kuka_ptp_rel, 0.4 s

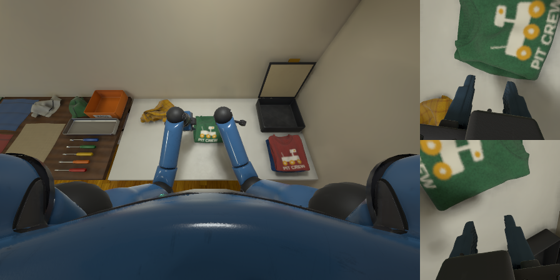R joints -24 11 108 -19 -100 -70, 534 -90 126, 40 -17 -90, 91 0 41, 39. L joints -12 7 114 6 -95 -79, 533 101 126, 40 -18 -90, -92 -1 -40, 40. Torso joints 670. Base. Head 0 63. Camera 93 0 796, 46 0 -89, 0 -100 0

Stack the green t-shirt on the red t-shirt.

R: PTP_REL {A1 -5.05, A2 -8.80, A3 8.10, A4 -2.97, A5 1.91, A6 4.66}
R: GRIP(41.8)
L: PTP_REL {A1 -3.55, A2 -9.72, A3 8.41, A4 -2.59, A5 4.23, A6 2.22}
L: GRIP(43.0)
